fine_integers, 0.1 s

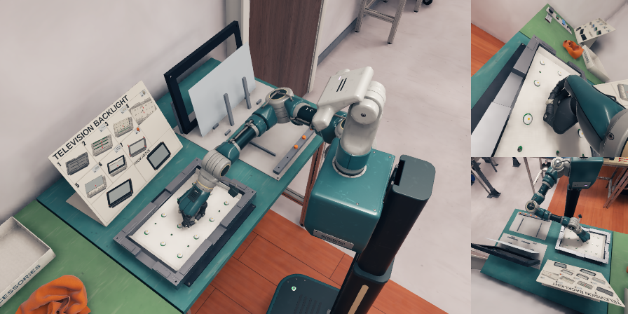R 464 87 15, 3 8 -100, 37 92 9, 0, tips 17 37 104, 19 57 108, 7 45 63, -10 43 56, -22 42 51. Base. Camera 29 692 1205, 27 -59 -76, -91 -42 -1
46353,8697,1487,5925,30717,1350,0,1657,3716,10377,1851,5650,10762,654,4521,6307,-1002,4329,5607,-2183,4171,5106,0,0,0

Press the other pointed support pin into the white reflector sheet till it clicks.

46186,8544,835,5930,30744,1260,50,2023,5158,9645,2249,4046,9783,656,4525,6300,-1014,4356,5590,-2148,4173,5112,1,6,1
